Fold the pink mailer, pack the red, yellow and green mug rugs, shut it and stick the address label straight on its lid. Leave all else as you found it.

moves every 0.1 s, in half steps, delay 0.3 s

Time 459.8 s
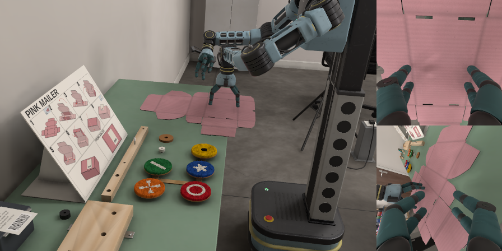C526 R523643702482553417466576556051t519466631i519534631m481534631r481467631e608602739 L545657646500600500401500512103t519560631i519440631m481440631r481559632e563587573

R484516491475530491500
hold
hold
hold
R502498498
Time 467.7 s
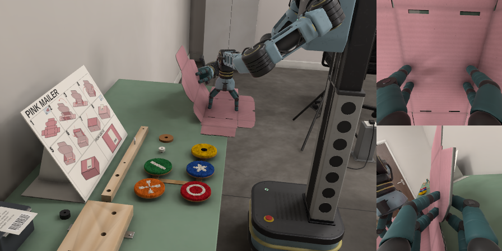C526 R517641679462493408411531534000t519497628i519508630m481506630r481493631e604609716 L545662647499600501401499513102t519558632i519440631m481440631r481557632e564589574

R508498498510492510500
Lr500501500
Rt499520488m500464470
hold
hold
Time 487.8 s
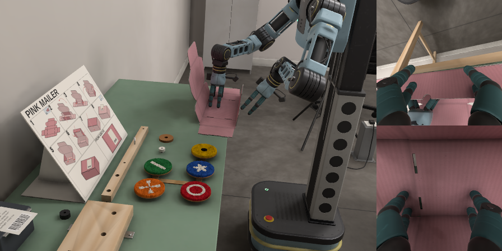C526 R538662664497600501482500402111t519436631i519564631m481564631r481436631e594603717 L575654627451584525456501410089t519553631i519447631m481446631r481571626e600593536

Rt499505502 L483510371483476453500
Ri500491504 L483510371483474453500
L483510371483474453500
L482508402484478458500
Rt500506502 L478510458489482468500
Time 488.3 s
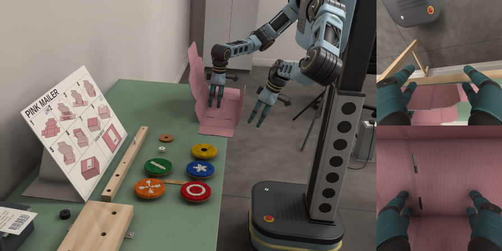C526 R538662664497600501482500402111t519435631i519564631m481564631r481436631e594603717 L575656603472595513468503405090t519553631i519447631m481446631r481554631e600576525

Ri500491503 L464510504493488479500
Rr500501501 L445508529495494489500
L425504532
L416502529e453538535
Ri500491502 L413502530
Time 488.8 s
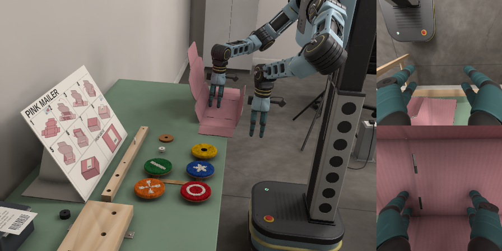C526 R538662664497600500482500402111t519436631i519564632m481564631r481436631e594603717 L570658587499600501484501401090t519553631i519447631m481446631r481553631e597571524

L416500536500500500500m500501500
L423502548
Rr500502500 L434502560
L453504574m500500501
L476504585
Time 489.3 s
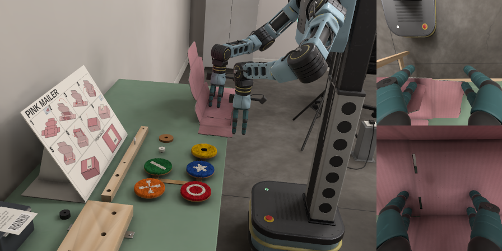C526 R538662664497600501482500402111t519436631i519564631m481564631r481436631e594603717 L554659593500600500484500401090t519553631i519447631m481447631r481553631e590578531

L502504588
L524504589
L530502569
Rm500500499 L524500542i500496499m500500499
L503498495i500496499
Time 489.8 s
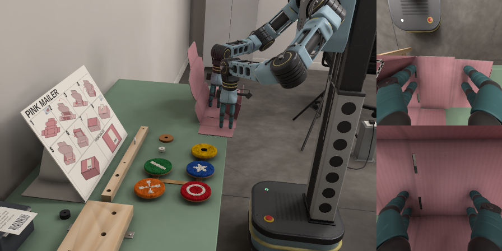C526 R538662664497600501482500402111t519436631i519564631m481564631r481436631e594603717 L545660609500600500484500401087t519553631i519450632m481447632r481553631e579588545

Ri500490503 L477492446
Rt499506502 L464484404500500498500
Rm500500501 L463474383499500496500
L454464387i500501500
L433456407500500500500
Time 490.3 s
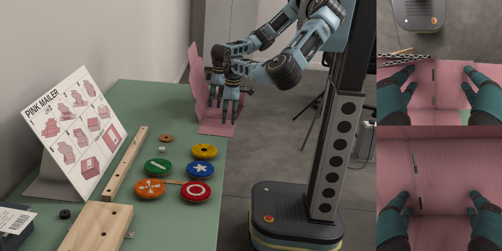C526 R538662664497600501482500402111t519436631i519564631m481564630r481436631e594603717 L547659611500600500484500401091t519553631i519446631m481447631r481553631e580587543

L406452431500500502500
Ri500490504 L387452454
L377462475499500504500
L372476495499500506500
Rr500501501 L369490510502500510500
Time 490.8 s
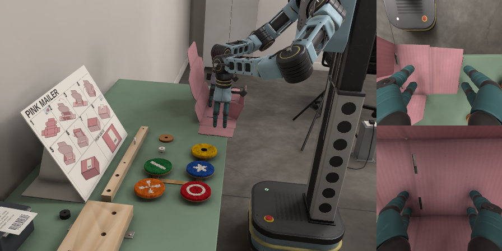C526 R538662664497600501482500402111t518436631i519564631m481564631r481436631e594603717 L533651591501600501484501401091t519553631i519446631m481447631r481553631e581578536

Rm500499500 L371500517505500511500
L396516528515500511500
L440536542530498514500
Rt500507503i500490503 L494546545538498514500e519522494
L542542531533498511500
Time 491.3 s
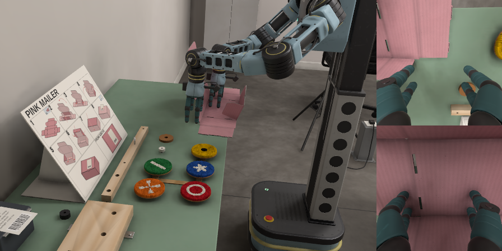C526 R538662664497600500482500402111t518436631i519564631m481564631r481436631e594603717 L508647590498600502484502401090t519553631i519446631m481447631r481553631e572580546

L573528516522498507500
Rt500507502 L590516506
L596512507500500500500
L596514515489502498500
L585518532478502493500
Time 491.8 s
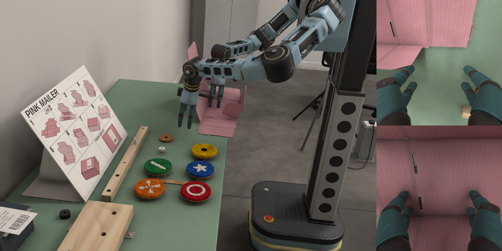C526 R538662664497600501482500402111t518436632i519564631m481564631r481436631e594603717 L508655597490597523484522404090t519553631i519446631m481447631r481553631e577583543

L572522547466502485500
L556520563463502482500
Rm500500501r500502500 L543516578472502484500
L524510589481502490500i500499500
L505506593
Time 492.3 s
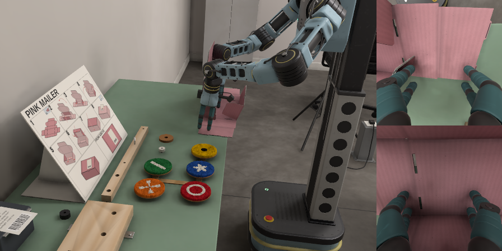C526 R538662664497600501482500402111t519436631i519564631m481564631r481436631e594603717 L526658602494599511484510402089t519553631i519448631m481447631r481553631e579586543

Rt500507501 L493502577
Ri500490502m500499500 L491500549m500497500
hold
Rt500506502 Lm500497500
Ri500489503
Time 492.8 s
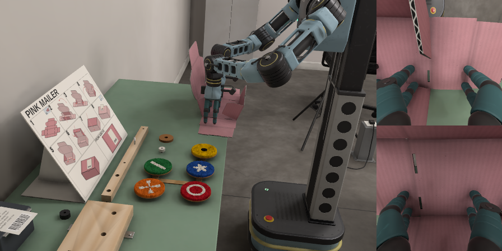C526 R538662664497600501482500402111t519436631i519564631m481565632r481436631e594603717 L529660618500600500484500401090t519553631i519447631m481449631r481553631e572591558

Lm500498500
Ri500489504 L502500502t500494500i500506500m500504500r500495500
Rt500506503r500501501 L517498504500500502500
L532496507501500504500m500505500r500495500
Rm500498500 L545494508501502504500t500494500i500506500m500505500r500495500
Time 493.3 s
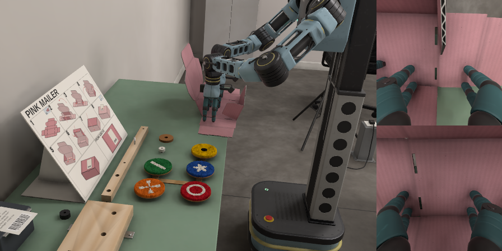C526 R538662664497600501482500402111t519436631i519564630m481564631r481436631e594603717 L529660620500600500484500401089t519552631i519447631m481447631r481553631e572591558

L547494510501502504500t500494500i500506500m500505500r500495500
Rt499507502 L540490503501502506500i500506500m500505500r500495500
Rm500499500 L531488499502502510500t500495500i500506500m500505500r500495500
L515484493503502512500t500495500i500506500m500505500r500495500
Ri500489504 L506484488503500512500t500495500i500505500m500505500r500495500
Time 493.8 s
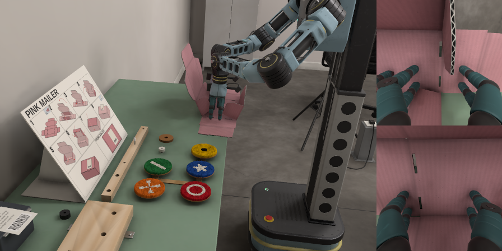C526 R538662664497600501482500402111t519436631i519564631m481564631r481436631e594603717 L537659621497600501483500402070t519543631i519456631m481454631r481545631e574592554

Rr500501500 L497486486503500512500t500495500i500505500m500505500r500495500
Rm500499501 L497486486502500510500t500495500i500505500m500505500r500495500
Rt500506502 Lt500495500i500505500m500505500r500495500
L497496495t500495500i500505500m500505500r500495500
Lt500495500i500505500m500505500r500495500
